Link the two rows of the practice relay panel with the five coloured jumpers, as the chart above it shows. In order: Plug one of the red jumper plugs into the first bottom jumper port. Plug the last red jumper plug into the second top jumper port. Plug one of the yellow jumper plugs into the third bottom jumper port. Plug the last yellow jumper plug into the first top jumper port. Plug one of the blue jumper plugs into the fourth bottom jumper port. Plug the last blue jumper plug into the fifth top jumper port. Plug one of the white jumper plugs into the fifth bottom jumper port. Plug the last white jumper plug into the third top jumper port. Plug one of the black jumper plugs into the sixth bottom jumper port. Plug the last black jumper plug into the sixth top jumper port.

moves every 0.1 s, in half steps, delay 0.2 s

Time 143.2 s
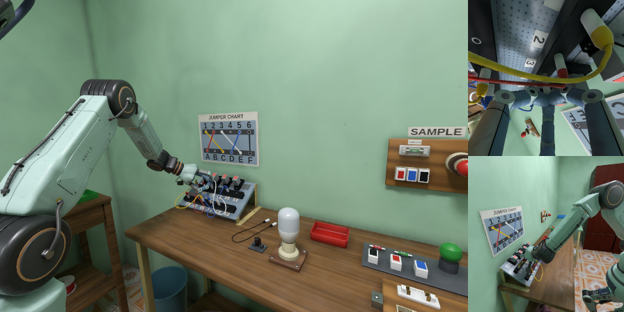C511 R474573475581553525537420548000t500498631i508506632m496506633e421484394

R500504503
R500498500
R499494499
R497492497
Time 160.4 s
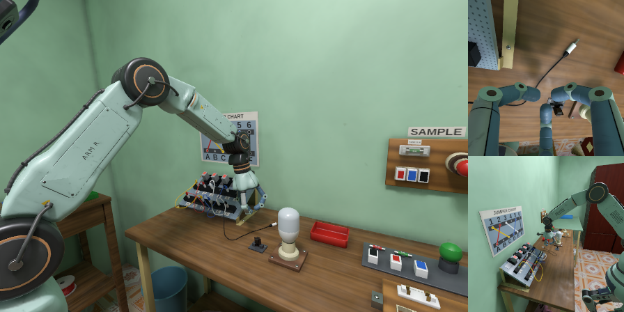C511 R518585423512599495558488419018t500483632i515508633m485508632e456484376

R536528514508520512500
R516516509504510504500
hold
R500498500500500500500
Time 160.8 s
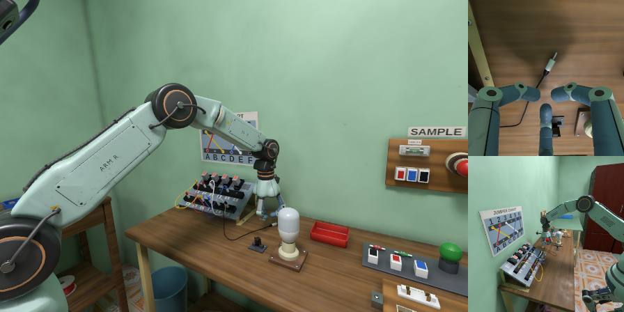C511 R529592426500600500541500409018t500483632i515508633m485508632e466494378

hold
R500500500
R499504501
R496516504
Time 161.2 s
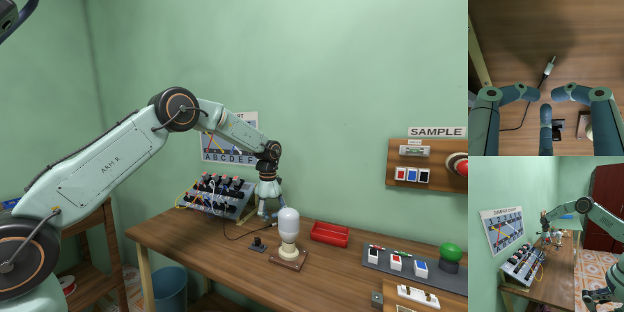C511 R529592426500600500541501409018t500483632i515508633m485508632e466494378

R495532506500502500500
R496538504
R497538503
R499530501
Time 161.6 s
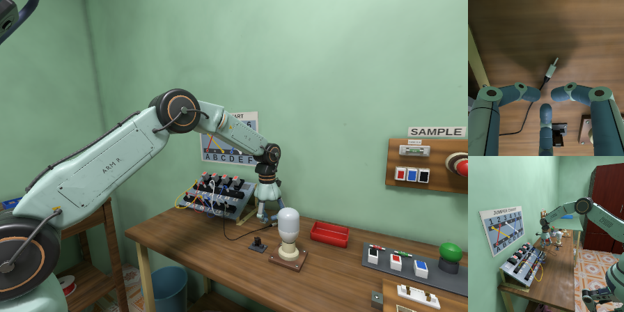C511 R528597427500600500540500408018t500483632i515508633m485508632e467497379

R500524500t500505500i495498500m504498500
R500512500
R500506500t500505500i495497500m504498500
Rt500504500i495497499m504498500
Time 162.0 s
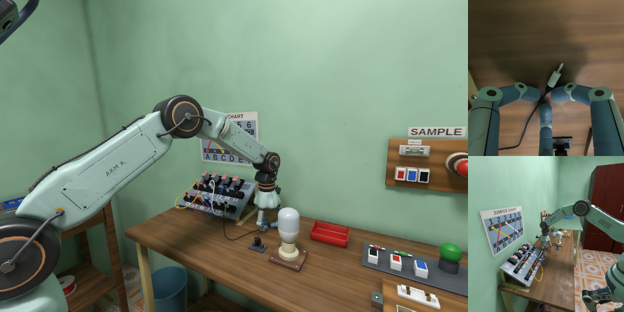C511 R528603427500600500540500408015t500485632i513508633m487508633e468499380

Rt500504500i495497499m504498500
Rt500504500i496497500m504497500
Rt500505500i496497500m504497500
Rt500505500i496497500m504497500
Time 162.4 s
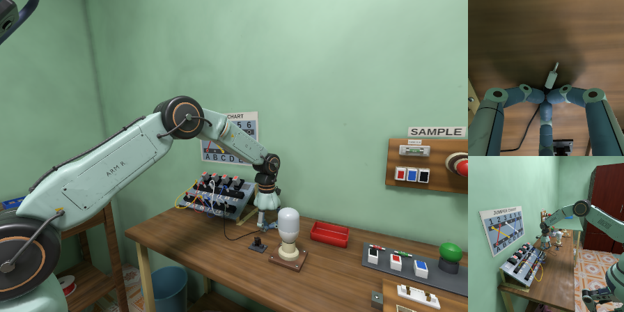C511 R528603427500600500540500408004t500490633i507505633m491505633e468499380

Rt500506499i495496499m505497499
Rt500501499i495496499m506497499
Rt500506496i494495495m507496495
Rt500514489i484489484m517491484
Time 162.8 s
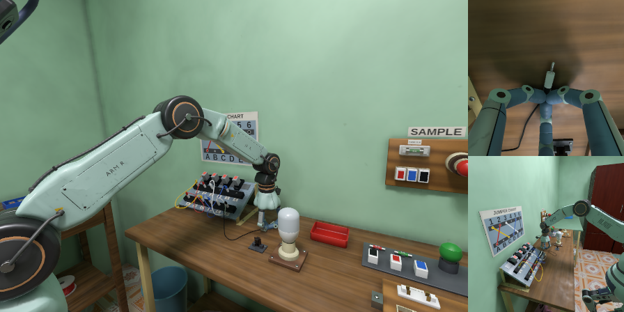C511 R528603427500600501540501408000t500492635i506505635m492504635e468499380

Rt500521482i476485472m524487473
R500502500t500523479i474484468m526485469
R499494501t500522480i474484469
R496484502t500520483i476485473m524486474
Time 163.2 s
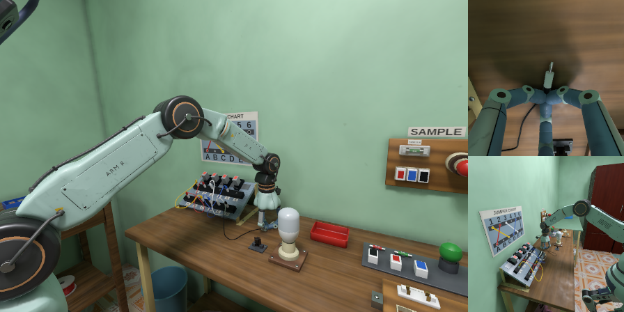C511 R528603427500600501540501408000t500493634i505504634m494503633e468499380

R493472505504504504500t500516487i480487480m520489481
R488462508509510511500t500513490i484489485m515491486
R477454514512516516500t500511492i486490487m514492488
R467448521515520522500
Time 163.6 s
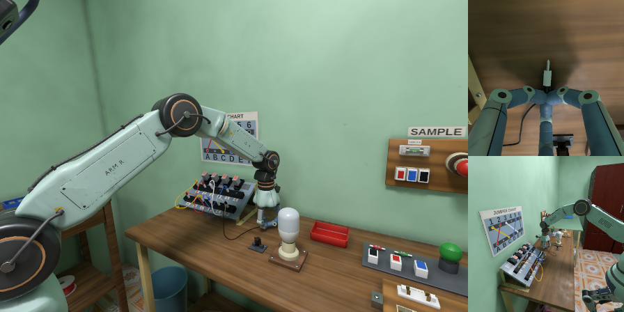C511 R527599428498600503538503408000t500493634i505504634m494504633e467496379

R459448525515522525500t500512491i485490486m514492487
R452448529514522526500t500514489i483488483m517490484
R446448535514520526500t500516487i480487480m519489481
R445452537513520528500t500518485i478486476m522488477
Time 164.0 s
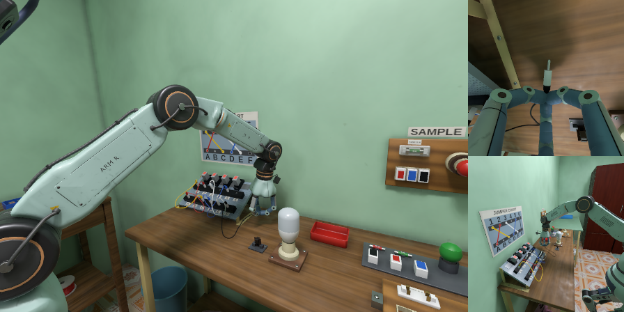C511 R519588433483597515522518404000t500493634i505504634m494504634e465492376

R445458537511520529500t500520483i476485473m524486474
R444460538511518529500t500521480i474484469m525485470
R442462542511518529500t500521480i474483469m526485470
R441466544511518529500
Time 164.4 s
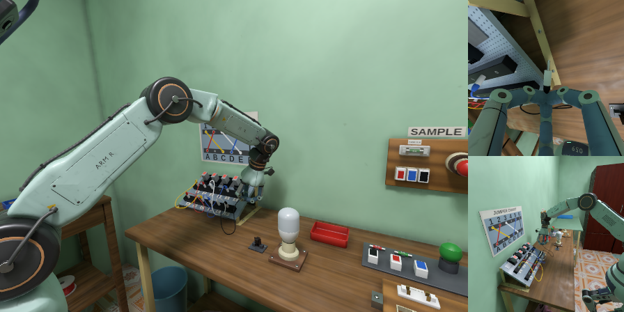C511 R506577441467590527502529404000t500493634i505505634m494504633e462489375

R447476544510518531500
R458486537509518532500
R470498530508516529500t500521481m525485471
R484508523505512524500t500520482i475484471m524486473
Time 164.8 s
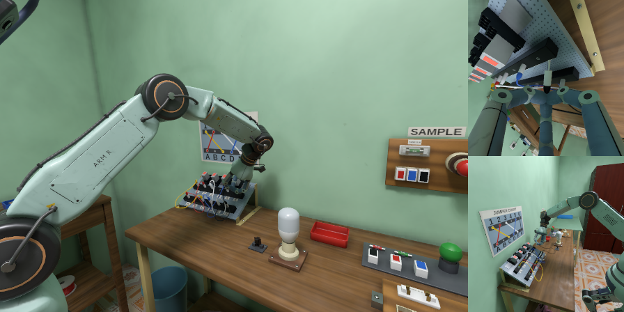C511 R494570451453579539482535408000t500493634i505504634m494504633e461488376

R494508513503506514500t500519484i477485475m523487476
R499504504502502507500t500515488i481487481m519489482
Rt500512491i485490486m514491487
Ri486490487m514492488
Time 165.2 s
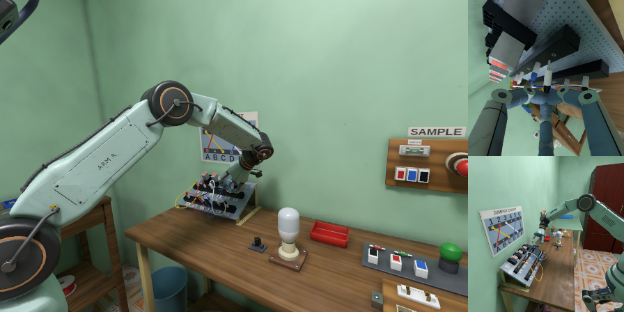C511 R490571456445570546470534411000t500493634i505505634m494504633e463491378

Rt500512491
hold
hold
hold
